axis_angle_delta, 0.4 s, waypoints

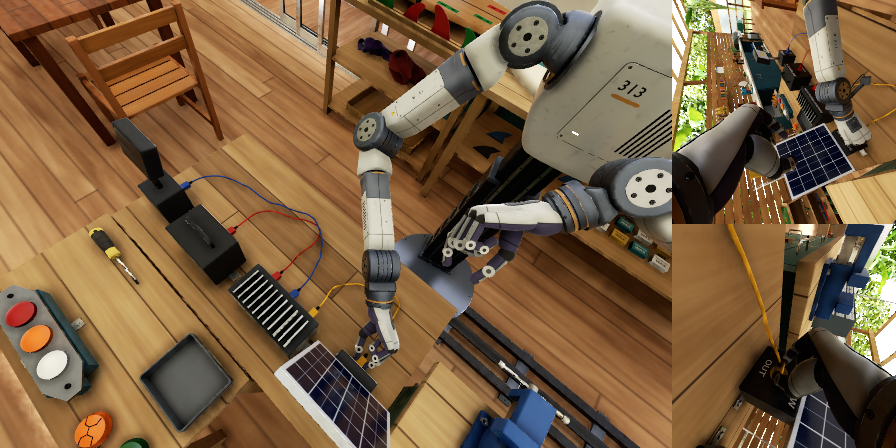R 623 -177 56, 82 -18 -54, 14 98 -11, 3, tips 18 35 123, 15 61 125, 6 45 62, -10 43 56, -22 41 51. L 475 -139 373, 71 -1 -70, 9 99 9, 18, tips 15 -24 124, 15 -70 126, 7 -44 74, -10 -40 66, -21 -39 60. Base. Camera 737 -257 791, -45 -18 -87, -51 85 9

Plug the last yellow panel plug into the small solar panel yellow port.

right position: -0.2 0.0 -0.1; rotation: 0.01 -0.11 -0.99 0.2; gripper: 0.8; thumb: 0.0 -0.5 0.0; index: 0.0 0.5 0.0; middle: 0.0 0.0 0.0; ring: 0.0 0.0 0.0; little: 0.1 0.0 0.1
left position: 0.2 -0.1 -0.1; rotation: 0.36 0.93 0.04 0.1; gripper: 1.8; thumb: 0.1 0.0 0.0; index: 0.0 0.0 0.0; middle: 0.0 0.0 -0.1; ring: 0.0 0.0 0.0; little: 0.0 0.0 0.0
base: 0.0 0.0 0.0
